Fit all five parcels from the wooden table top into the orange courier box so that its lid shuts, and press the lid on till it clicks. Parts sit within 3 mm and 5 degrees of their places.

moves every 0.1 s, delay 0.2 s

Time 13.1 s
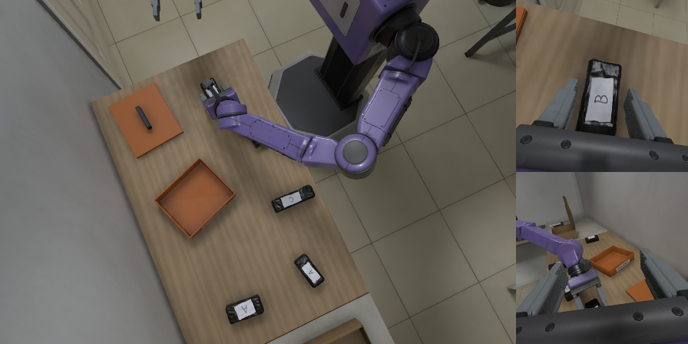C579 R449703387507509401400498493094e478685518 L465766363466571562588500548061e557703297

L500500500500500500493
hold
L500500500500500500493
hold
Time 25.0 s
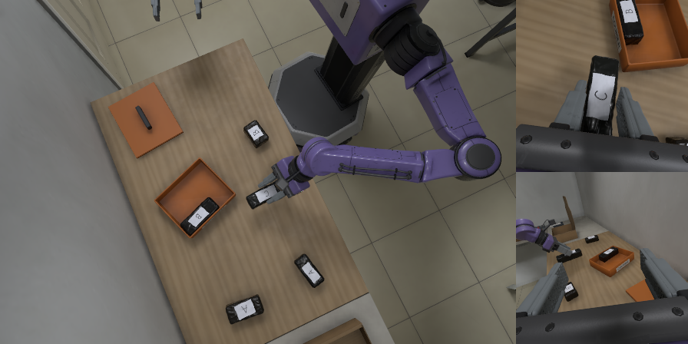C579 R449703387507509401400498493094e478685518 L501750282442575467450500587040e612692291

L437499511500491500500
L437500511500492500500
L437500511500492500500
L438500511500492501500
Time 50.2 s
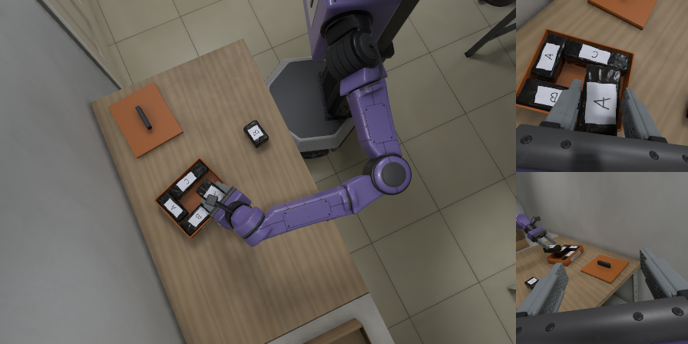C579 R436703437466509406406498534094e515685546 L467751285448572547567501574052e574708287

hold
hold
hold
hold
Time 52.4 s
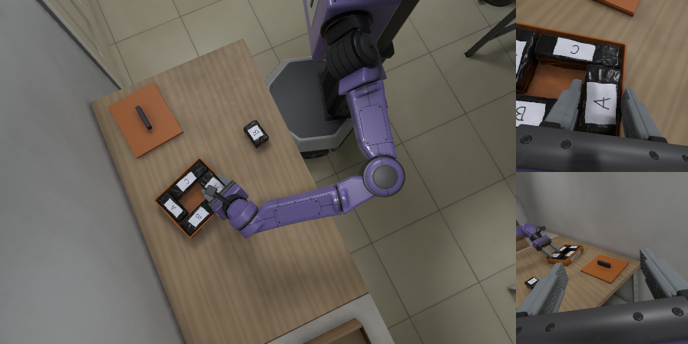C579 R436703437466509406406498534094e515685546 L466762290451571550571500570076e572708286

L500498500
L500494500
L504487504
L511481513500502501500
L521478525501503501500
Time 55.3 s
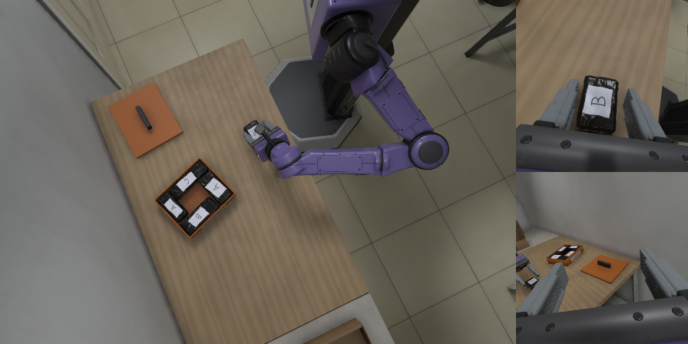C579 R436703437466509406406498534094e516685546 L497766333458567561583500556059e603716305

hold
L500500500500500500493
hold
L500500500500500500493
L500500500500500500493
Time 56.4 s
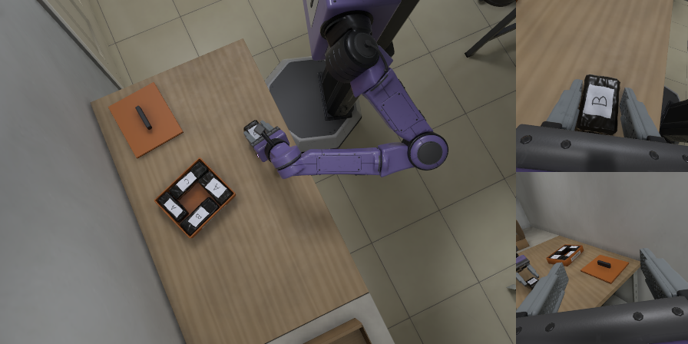C579 R436703437466509406406498534094e516685546 L497766333458567561583500556050e603716305

L487468487500487500500
L480464481500481501500
L475467476500477501500
L473473473500474501500
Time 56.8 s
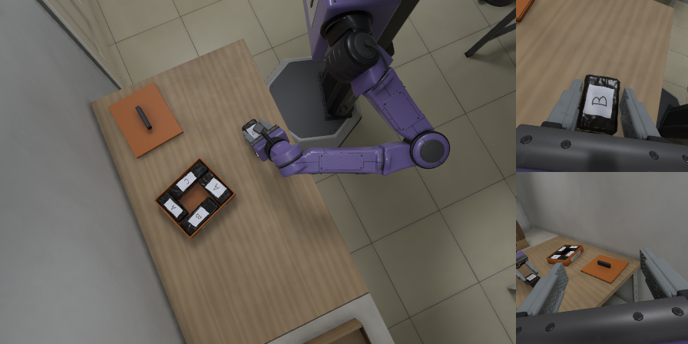C579 R436703437466509406406498534094e515685546 L495758331454567557578500563050e604717307

L472481472501473500500
L472489471501473500500
L472495471500473501500
L473498471500473501500
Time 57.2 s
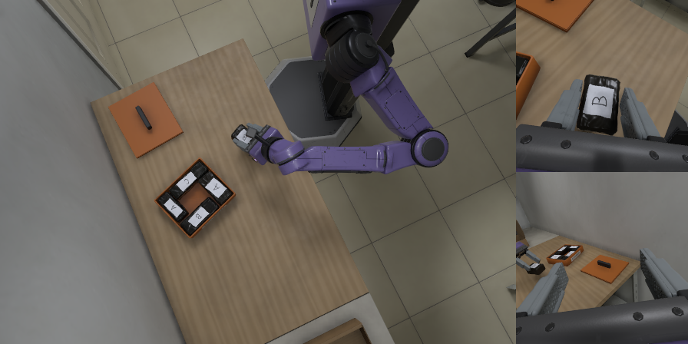C579 R436703437466509406406498534094e515685546 L487750323440567543558500582050e603719306

L473499471499473501500
L474499471500473500500
L474500471500473500500
L475500471500473500500
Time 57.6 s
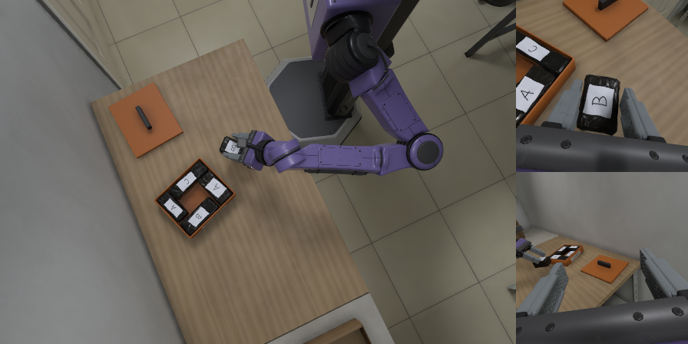C579 R436703437466509406406498534094e516685546 L478749314430567524532500595050e600720304

L475500470500473500500
L475500470499473500500
L476500470499473500500
L476500471499473500500
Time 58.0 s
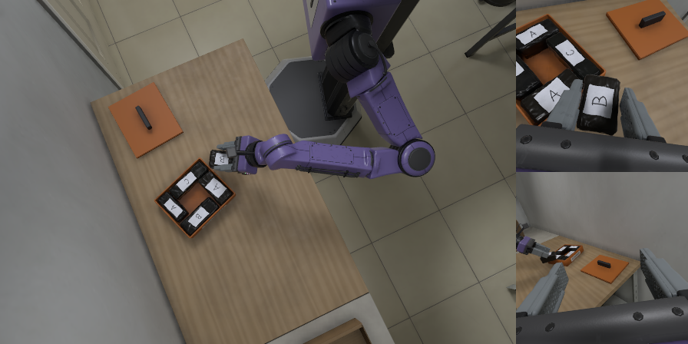C579 R436703437466509406406498534094e516685546 L470749304426567503504499600050e593721299

L477500470500472500500
L477499471500472500500
L477500471500473500500
L477500471500473500500
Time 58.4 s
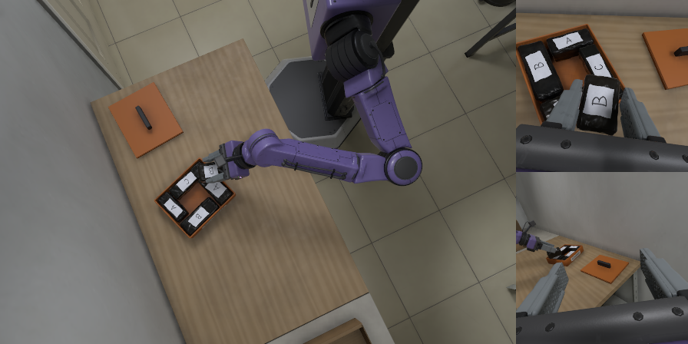C579 R436703437466509406406498534094e516685546 L463750295428567482475500597050e584719293

L478500471499473500500
L478499471499473500500
L481501474499475500500
L485504479500479500500
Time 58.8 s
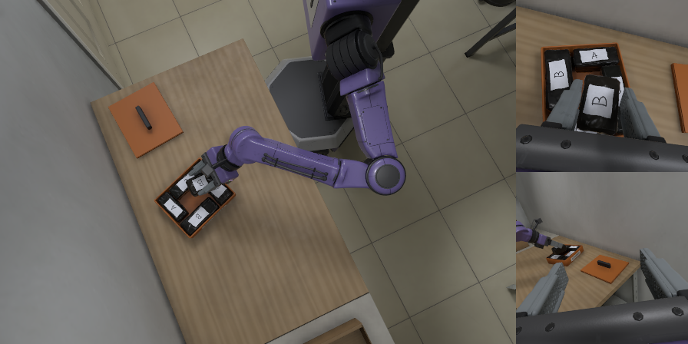C579 R436703437466509406406498534094e516685546 L455750286437567462448500585050e570710286

L490507485500486501500
L495509491500492501500
L498508496
hold
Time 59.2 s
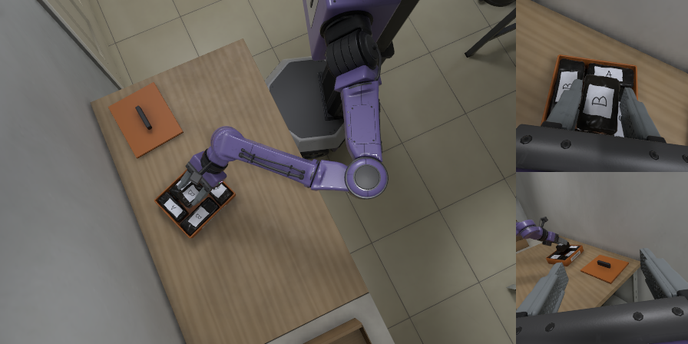C579 R436703437466509406406498534094e516685546 L450751280446567449431500572050e559699284

hold
hold
hold
L500504501500500499500
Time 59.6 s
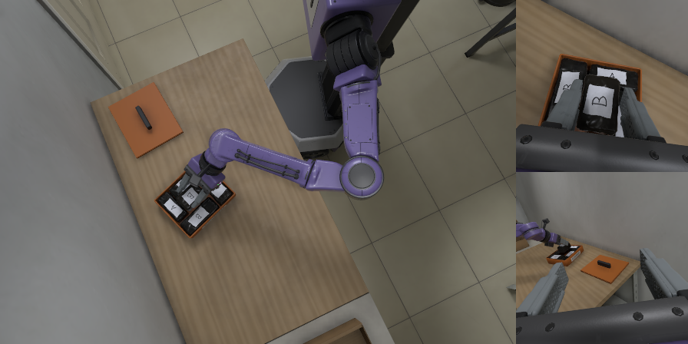C579 R436703437466509406406498534094e515685546 L450753279447567448429500571050e558698283

L500508501
L499514501
L499518500
L500521500
L500520500500501500500
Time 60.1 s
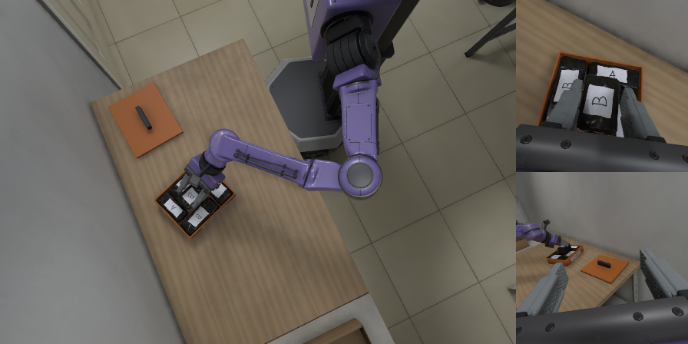C579 R436703437466509406406498534094e515685546 L450755279448567448429500571050e556696283

L501517501
L500513501
hold
L500503500
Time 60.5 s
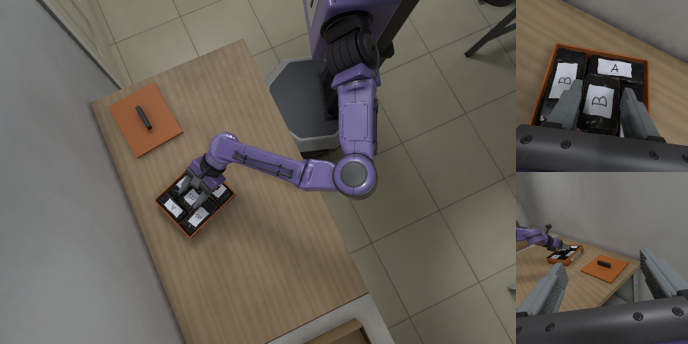C579 R436703437466509406406498534094e516685546 L450762279447567448430500571050e553695283

hold
hold
hold
L500500500500500500510
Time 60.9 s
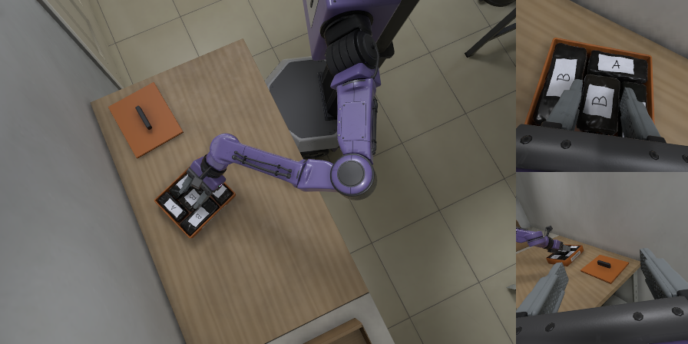C579 R436703437466509406406498534094e516685546 L450763279447567448430500571050e553694283

L500500500500500500509
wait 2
L500499500
L500495500
L499489501
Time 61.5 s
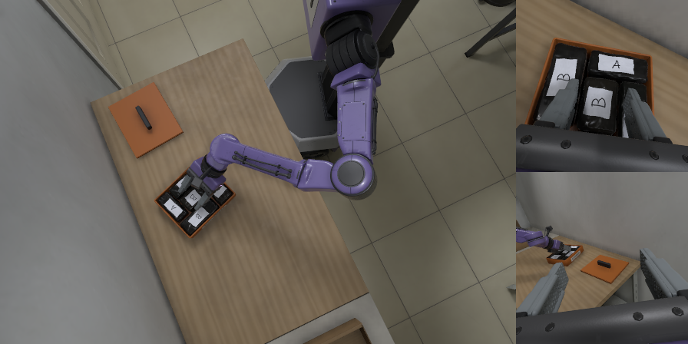C579 R436703437466509406406498534094e515685546 L450763279447567448430500571059e553694283

L496482505500504500500
L492477511500509500500
L487476518500515500500
L483480524500520500500
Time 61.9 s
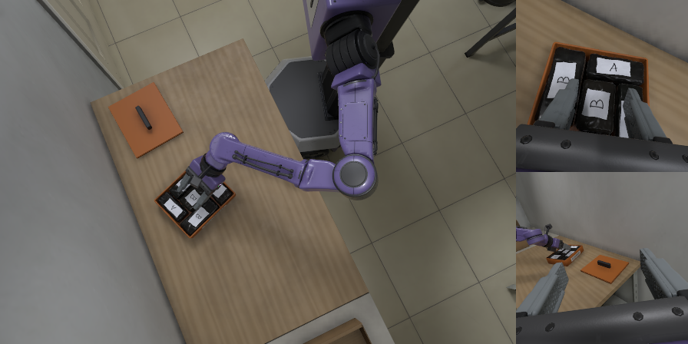C579 R436703437466509406406498534094e515685546 L449759280446567450432500573059e555696283

L480487527500524500500
L479493529500525499500
L479498530500526499500
L479499530500526499500
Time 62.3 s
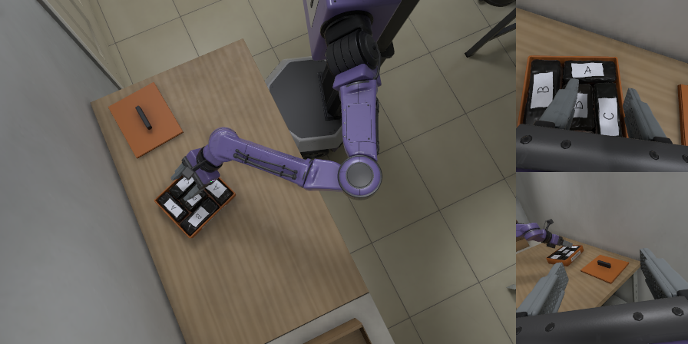C579 R436703437466509406406498534094e515685546 L444754288436568463451500587059e556697283

L480500530501526500500
L480500530501526500500
L481500531501526500500
L481500531500525499500
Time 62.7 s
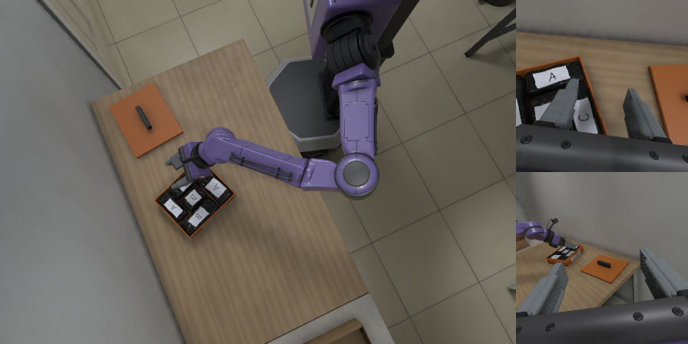C579 R436703437466509406406498534094e515685546 L437754297429568482477501597059e553694283

L482500531500525499500
L482500530500525499500
L482500530501526499500
L482500530501526499500
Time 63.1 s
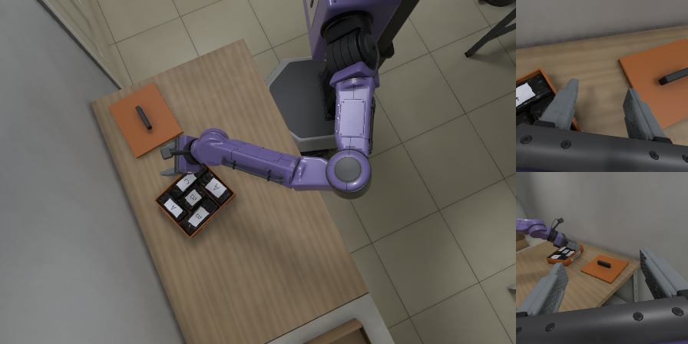C579 R436703437466509406406498534094e516685546 L431754307428569502504501600059e547688284

L482499530500526500500
L482499530500525500500
L483499530500525500500
L483499530500525500500
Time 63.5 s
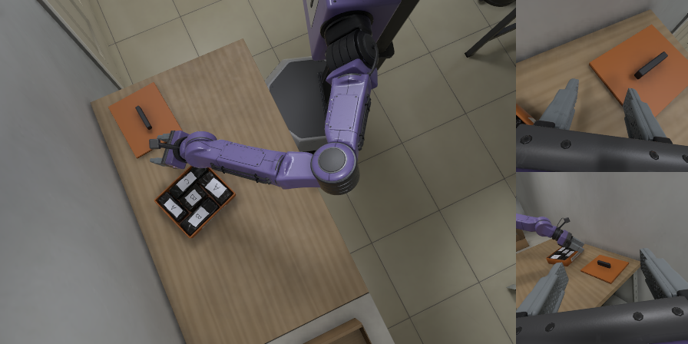C579 R436703437466509406406498534094e516685546 L426754316432570522531501595059e538683287

L484500530500526500500
L484499530500526500500
L485500530500526500500
L485500530500526500500
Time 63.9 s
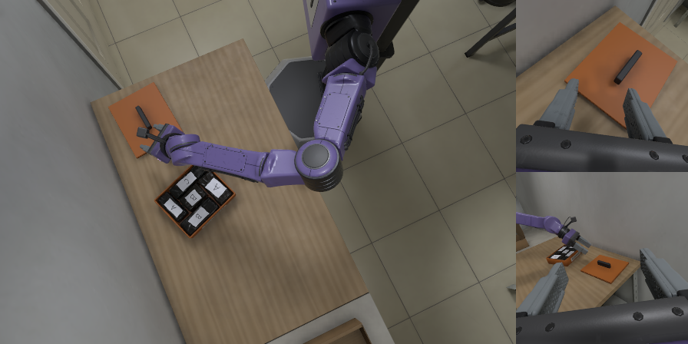C579 R436703437466509406406498534094e516685546 L420754325441571539555501583059e530686289

L485502530500526500500
L485505529500526500500
L488506525500522500500
L491507519500517500500
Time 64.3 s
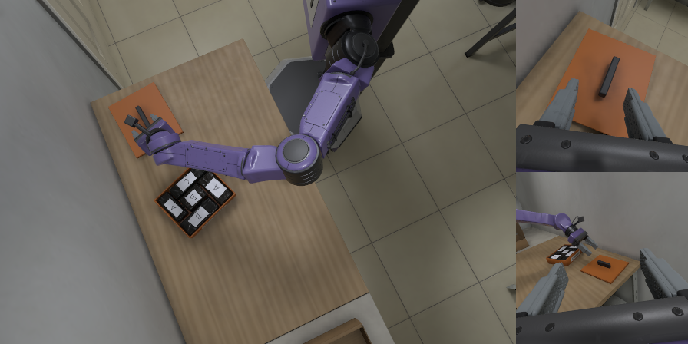C579 R436703437466509406406498534094e516685546 L415754334454571554576500565059e519689293

L495504512500510500500
hold
hold
hold
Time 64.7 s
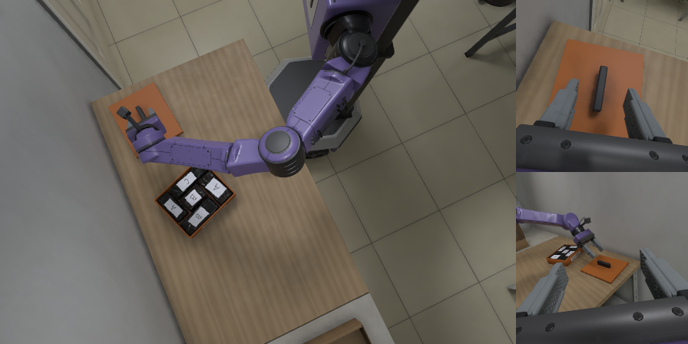C579 R436703437466509406406498534094e516685546 L413756339463571560585500553059e513691297

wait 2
Le501508498
L500500500e502513497
Le503519497
Le504520498
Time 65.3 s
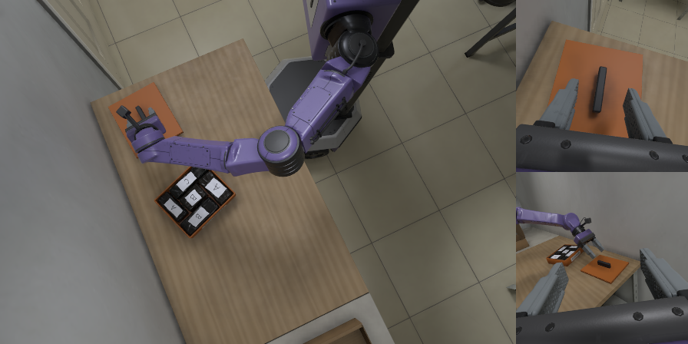C579 R436703438466509406406498534094e516685546 L413756340463571560585500552059e513693297

Le503517498
hold
hold
hold
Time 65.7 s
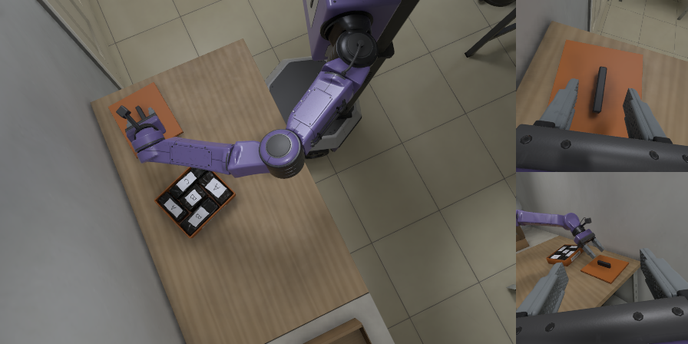C579 R436703437466509406406498534094e516685546 L413756340463571560585500552059e514697296

hold
hold
L498505505500500500469
L495510509
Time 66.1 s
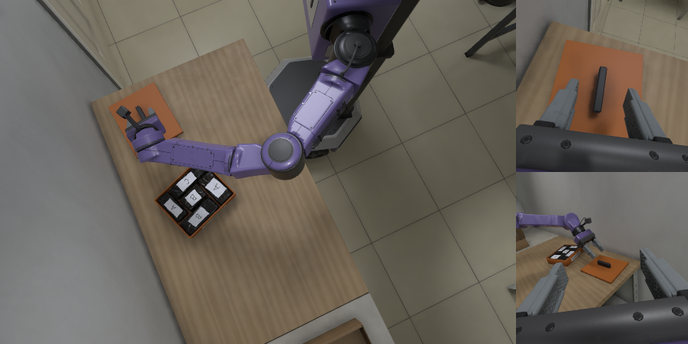C579 R436703437466509406406498534094e516685546 L413756339463571560585500552059e514698296

L492518514501501500500
L491523515
L492525514
L494525512
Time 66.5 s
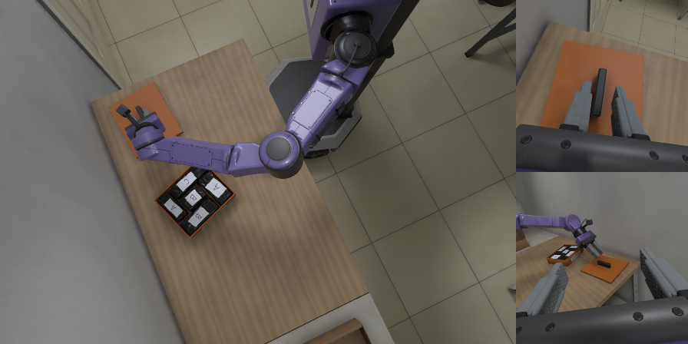C579 R437703437466509406406498534094e516685546 L411759342463571560585500552028e511700298

L495520508
L497516505
hold
L500505501
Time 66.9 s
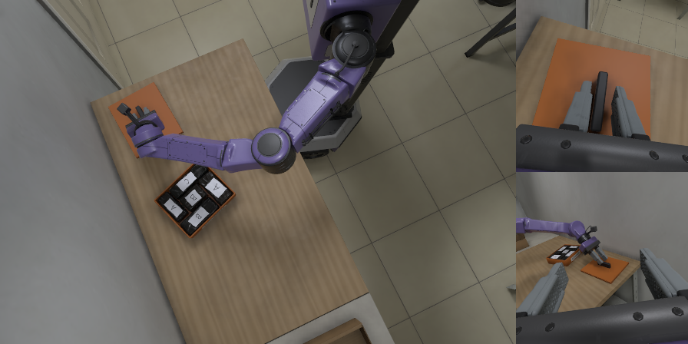C579 R436703437466509406406498534094e516685546 L409767346464571561586500551028e509704301

hold
hold
hold
L500500500500500500472
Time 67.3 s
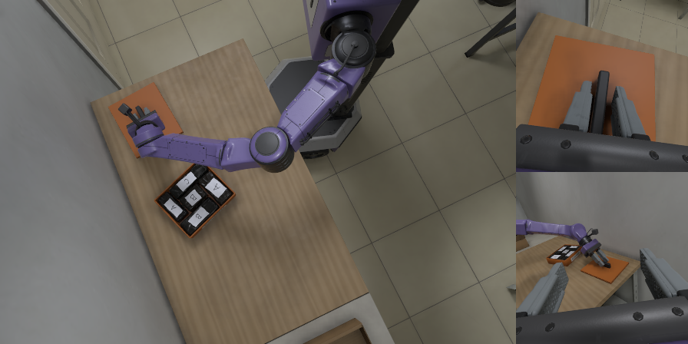C579 R436703437466509406406498534094e516685546 L409769346464571561586500552028e508704301

hold
hold
hold
L500498500
L500494500
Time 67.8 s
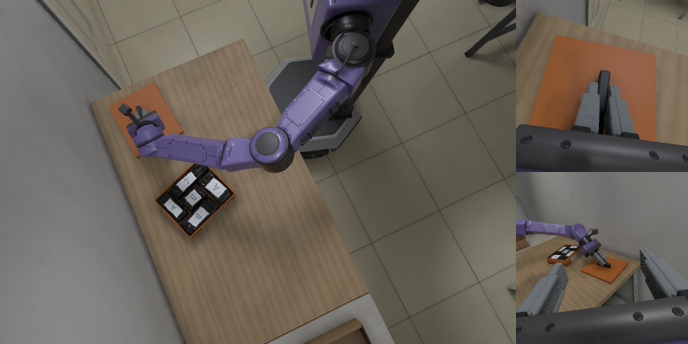C579 R436703437466509406406498534094e516685546 L409769346464571561586500552013e508704301

L501486498500498500500
L503477494500494500500
L506470488500488501500
L509464482500482500500
L511464477500478500500
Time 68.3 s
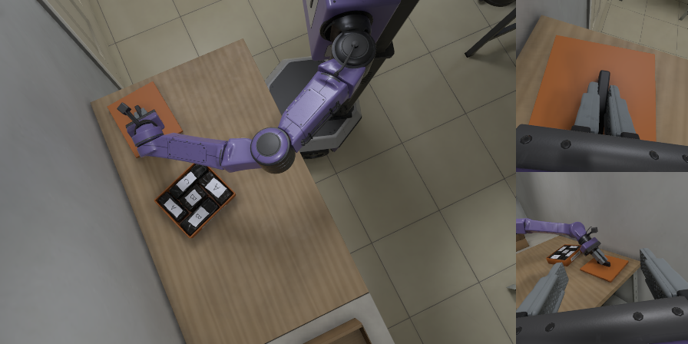C579 R436703437466509406406498534094e516685546 L409765345462571560584500554013e511701299

L511465475500476500500
L512471474500475500500
L512478474500474500500
L513485474501474500500
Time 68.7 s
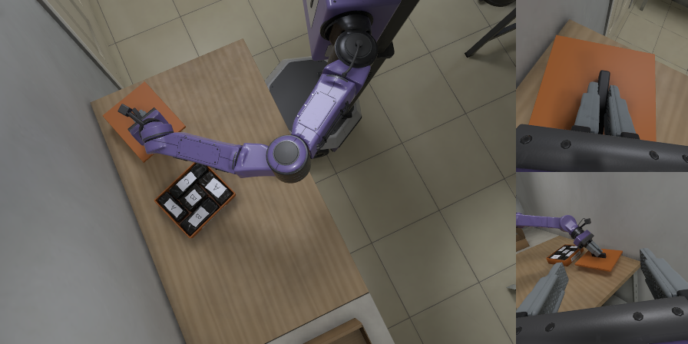C579 R436703437466509406406498534094e516685546 L413754338449571549569500572013e521694292

L513492474501474500500
L513496474501475500500
L513499474501475500500
L513499474500474500500
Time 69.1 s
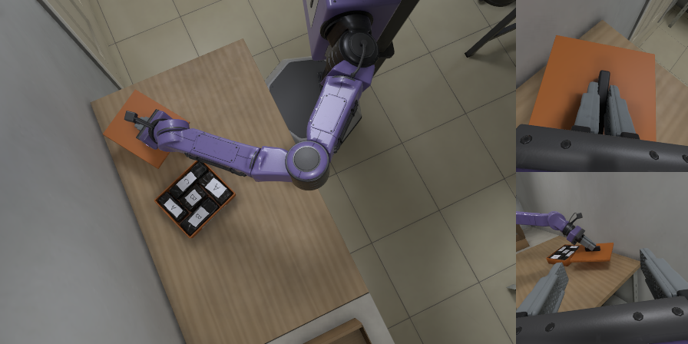C579 R436703437466509406406498534094e516685546 L416749330437571533547500589013e530691288

L514500474500474500500
L514500473500474500500
L514499472500474501500
L514499472500474501500
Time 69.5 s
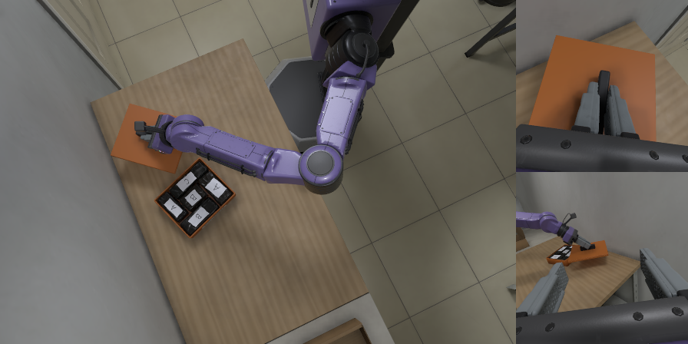C579 R436703437466509406406498534094e516685546 L421749322431571515521500598013e536690286

L514499472500474501500
L515499473500474500500
L515499473500474500500
L516499473500474500500
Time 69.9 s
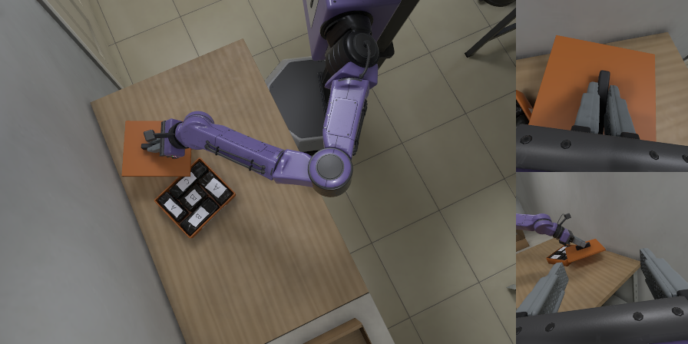C579 R436703437466509406406498534094e516685546 L425749313429570495493500600013e540691285

L516499473500474500500
L517499473500474500500
L517499473500474500500
L517502473500474500500
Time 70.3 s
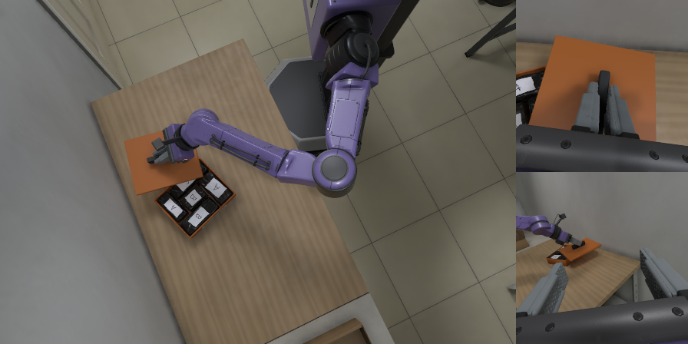C579 R436703437466509406406498534094e516685546 L430749305433570476466500594013e542691285

L517506473500475500500
L516509476499477500500
L514510480499481500500
L510508487499486500500
